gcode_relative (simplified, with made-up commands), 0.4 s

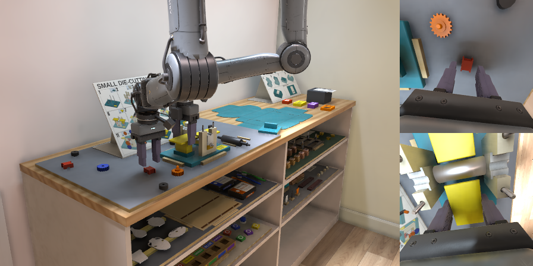R 280 -40 926, 0 0 -100, -100 1 0, 57. L 288 115 895, 0 0 -100, 15 99 0, 40. Base. Camera -496 834 1307, 60 -74 -30, -78 -63 0

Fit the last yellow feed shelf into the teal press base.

T1 G91 G1 X0.0 Y-0.1 Z-9.1 A0.0 B0.0 C0.0 S69.1
